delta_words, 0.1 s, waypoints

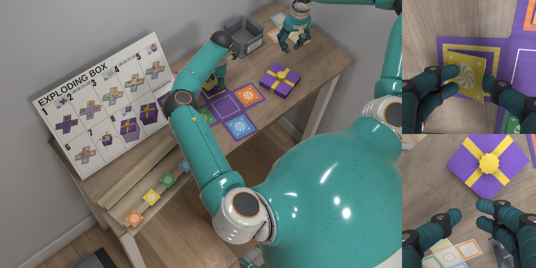R 309 1111 1035, 1 100 -1, -99 1 -15, 16, tips 0 -17 145, 12 16 146, -12 16 146. L 39 1205 952, -9 99 13, 48 15 -86, 24, tips 0 22 145, 12 -19 146, -12 -19 146. Base. Camera 2021, 0 85 52, 100 0 0

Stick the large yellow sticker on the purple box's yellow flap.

R right 0 open 1t500499500i500500500m500500500 L right 4 down 12 near 6 tipnear 7 tipright 4 close 2t500498500i500500500m500500500 B500500500
